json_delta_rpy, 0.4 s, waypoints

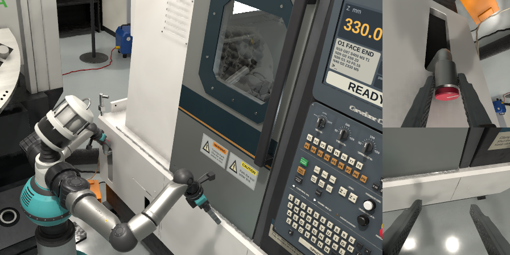R 418 -478 901, 55 -15 -82, -25 -97 1, 80. L 521 524 616, 53 33 -78, -53 85 -1, 38. Camera -463 -1318 1965, 57 65 -50, 78 -62 8

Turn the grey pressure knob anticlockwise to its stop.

{"right": {"position": {"x": -0.5, "y": -0.4, "z": 0.0}}, "left": {"position": {"x": -2.1, "y": -1.9, "z": 0.0}, "rotation": {"roll": -0.6, "pitch": 0.1, "yaw": 0.3}, "grip": 0.66}}
